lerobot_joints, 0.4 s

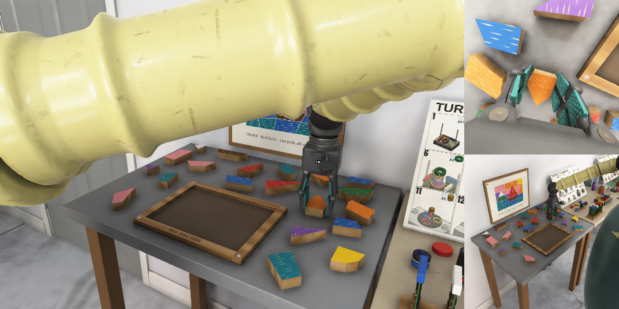R joints 117 56 42 100 -78 -63 30, 734 -420 32, 0 1 -100, -9 100 1, 47. Torso joints 653. Base. Camera 0 -597 455, 81 45 -38, 48 -87 -1
{"j1.pos": 117.4, "j2.pos": 56.0, "j3.pos": 41.9, "j4.pos": 100.1, "j5.pos": -78.0, "j6.pos": -63.5, "j7.pos": 29.7, "grip.pos": 42, "t1.pos": 653.0, "forward.pos": 0.0, "left.pos": 0.0, "turn_left.pos": 0.0}

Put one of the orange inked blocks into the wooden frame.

{"j1.pos": 118.0, "j2.pos": 56.1, "j3.pos": 41.9, "j4.pos": 100.4, "j5.pos": -77.8, "j6.pos": -63.8, "j7.pos": 29.8, "grip.pos": 37, "t1.pos": 653.0, "forward.pos": 0.1, "left.pos": 0.0, "turn_left.pos": 0.0}
